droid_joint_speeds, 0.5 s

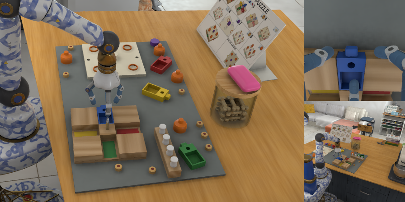R joints -14 -3 -26 125 -5 58 28, 362 -79 57, -1 -4 -100, 80 -60 2, 74, tips 0 -45 146, 39 22 146, -39 22 147. Torso joints 432. Base. Camera 17 -1304 1152, 30 71 -64, 94 -32 9

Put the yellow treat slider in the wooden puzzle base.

[0.04, 0.40, 0.07, -0.53, 0.23, 0.15, -1.30, 0.49, 0.000, 0.000, 0.000, 0.000, 0.000, 0.000, 0.000, 0.000, 0.000, 0.000, 0.000, 0.000, 0.000]
